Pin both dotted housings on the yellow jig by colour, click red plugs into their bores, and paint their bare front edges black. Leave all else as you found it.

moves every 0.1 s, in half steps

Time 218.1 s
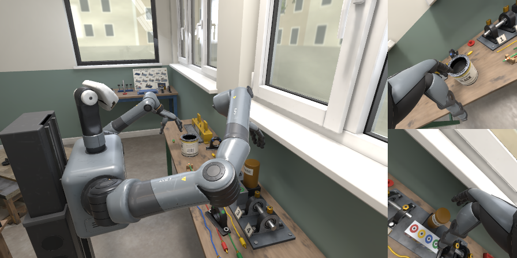C522 R550602453500600500594500534096t517487622i529606624m506607625r482607621e514580360 L464626550500600500406500467096t517513622i529394623m506393625r482393621e367628528

hold
R488492498
R472482492
R444464485
R416446477
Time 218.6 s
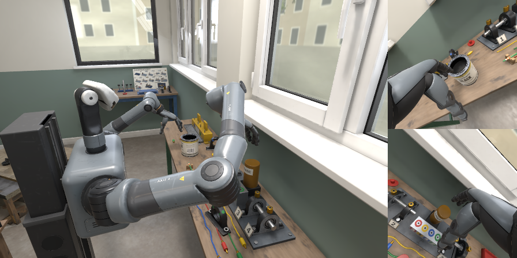C522 R541597451500600500594500534096t517487622i529606623m506607625r482607621e513578358 L464626550500600500406500467096t517513622i529394623m506393625r482393621e367628528

R410458477
R424490479
R468522492
R520544504
R540546508
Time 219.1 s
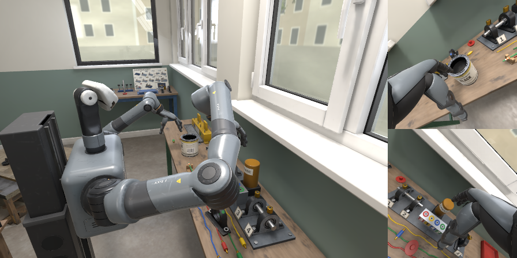C522 R532599448500600500594500534096t517487622i529606623m506607625r482607621e512577354 L464626550500600500406500467096t517513622i529394623m506393625r482393621e367628528

R532532506
R514514504
R504504502
R502502500
hold
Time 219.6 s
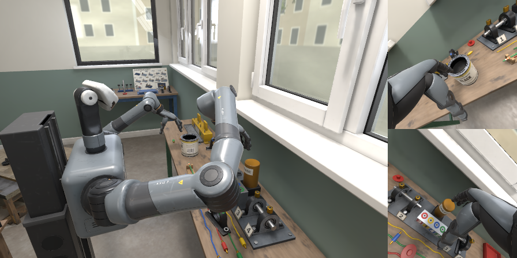C522 R535603449500600499594501534096t517487622i529606623m506607625r482607621e513579354 L464626550500600500406500467096t517513622i529394623m506393625r482393621e367628528

hold
hold
hold
R500496500 L500496500
R500490500e500494500 L500490500e500492500
R500482500e500484500 L500482500e500482500
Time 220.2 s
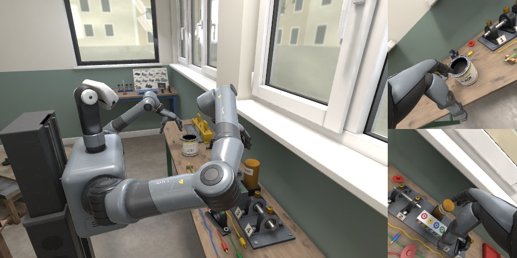C522 R535601449500600500594501534096t517487622i529606623m506607625r482607621e513579354 L464625550500600500406500467096t517513622i529394623m506393625r482393621e368627528

R500476500e500474500 L500476498e498474498
R500468500e500466500 L498468498e498466498
R500460500e500460500 L498460500e500460500
R498452498e500458500 L500452500e504458502
R498446498e500454502 L500446500e506454504
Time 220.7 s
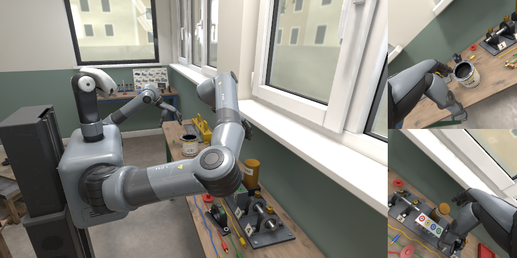C522 R535590449500600500594500534096t517487622i529606623m506607625r482607621e513569354 L464614550500600500406500467096t517513622i529394623m506393625r482393621e368617528

R500454500e500456500 L500454500e502456502
R500458500e500458500 L500456500e500456500
R500460500e500458500 L500458500e498458500
R500458500e500458500 L500458500e500458500
R500458500e500458500 L500460500e500460500
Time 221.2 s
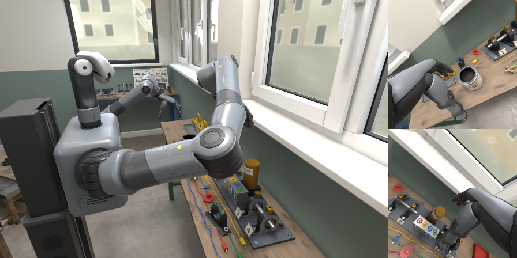C522 R535578449500600500594501534096t517487622i529606623m506607625r482607621e513557354 L464601550500600500406500467096t517513622i529394623m506393625r482393621e368605529

R500460500e500460500 L500460500e500460500
R500460500e500460500 L500460500e500460500
R500460500e500460500 L500460500e500460500
R500460500e500460498 L500460500e500460500
R500460498e500460500 L500460498e500460500
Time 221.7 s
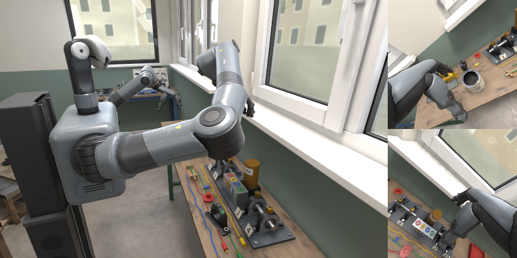C522 R535567449500600500594501534096t517487622i529606623m506607625r482607621e513546355 L464590550500600500406500467096t517513622i529394623m506393625r482393621e368594529

R500460498e500460498 L500460498e500460500
R500462500e500462500 L500462500e498462500
R500462500e500462500 L500462500e500462500
R500462500e500462500 L500462500e500462498
R500458500e500460500 L500458500e500460500
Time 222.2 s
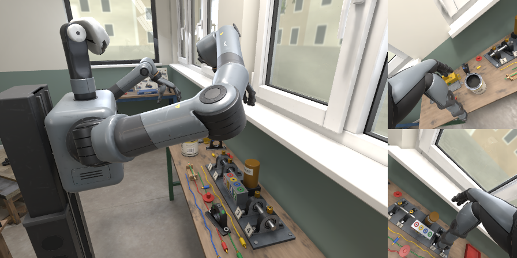C522 R535556449500600500594501534096t517487622i529606623m506607625r482607621e513535354 L464579550500600500406500467096t517513622i529394623m506393625r482393621e368583529

R500458500e500460500 L500458500e500460500
R500460500e500460500 L498460500e498460500
R500464500e500462498 L498464500e498462498
R500462500e500460498 L500460500e500460500
R500458498e500460500 L500458500e500460500
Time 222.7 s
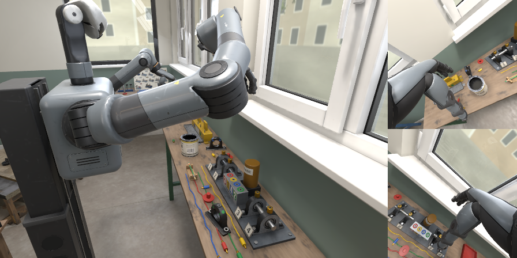C522 R535545449500600500594501534096t517487622i529606623m506607625r482607621e513523354 L464568550500600500406500467096t517513622i529394623m506393625r482393621e368572529

R500460498e500460500 L500460498e500460500
R500460500e500460500 L500460498e500460500
R500460500e500460500 L500460500e500460500
R500460500e500460500 L500460500e500460500
R500464500e500462498 L500464500e498462498
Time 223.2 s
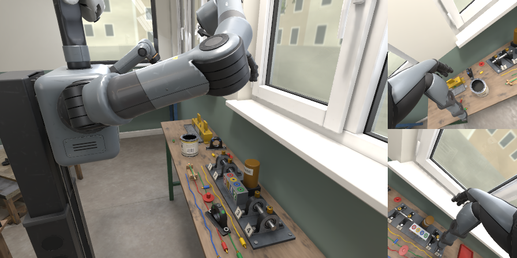C522 R535534449500600500594501534096t517487622i529606623m506607625r482607621e513512354 L464557550500600500406500467096t517513622i529394623m506393625r482393621e368561529

R500472500e502466498 L500472500e496466496
R500480500e500474498 L500482500e496476496
R498490500 L500490500e498488498
hold
R500498500
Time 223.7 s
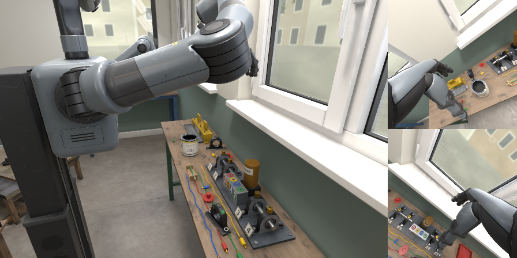C522 R535530449500600499594501534096t517487622i529606623m506607625r482607621e513507354 L464554550500600500406500467096t517513622i529394623m506393625r482393621e367555528

hold
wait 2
B500500499
B500500494
B500500486
B500500477
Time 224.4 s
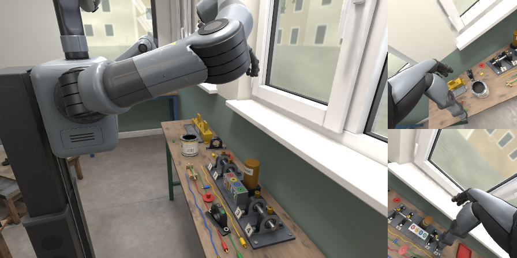C522 R536530447500600499595501532096t517487622i529606623m506607625r482607621e512507352 L466554549500600500405500469096t517513622i529394623m506393625r482393621e369555529

R502500496 L502498496 B500500469
B500500462
L502498496 B500500456
R500498498 B500500451
R500498498 B500500445
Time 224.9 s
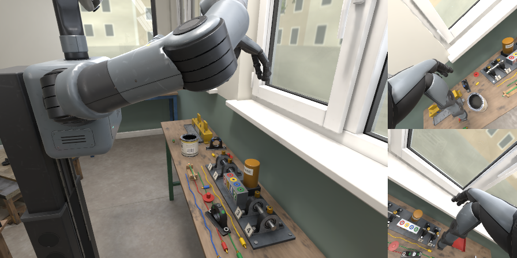C522 R540530426499600500598501518096t517487622i529606623m506607625r482607621e502507337 L487554538500600500401500483096t517513622i529394623m506393625r482393621e388555533

B500500439
L502500498 B500500434
B500500429
B500500426
R498500498 B500500423
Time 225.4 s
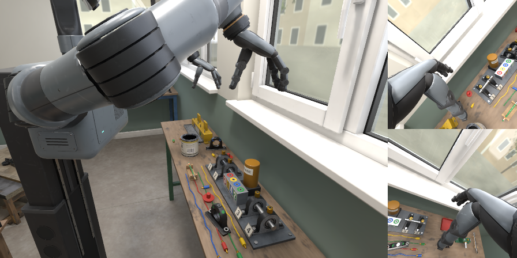C522 R540530391499600500600501492096t517487622i529606623m506607625r482607621e480507314 L517554513500600500400500509096t517513622i529394623m506393625r482393621e419555533

B500500420
B500500418
L498498498 B500500418
B500500416
B500500417
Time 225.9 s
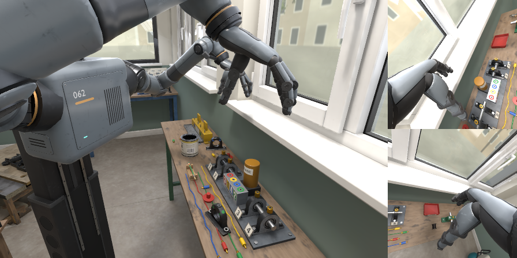C522 R527530351499600500592501462096t517487622i529606623m506607625r482607621e447507296 L543554474500600500408500539096t517513622i529394623m506393625r482393621e457555523

B500500419
B500500420
B500500423
B500500426
B500500431
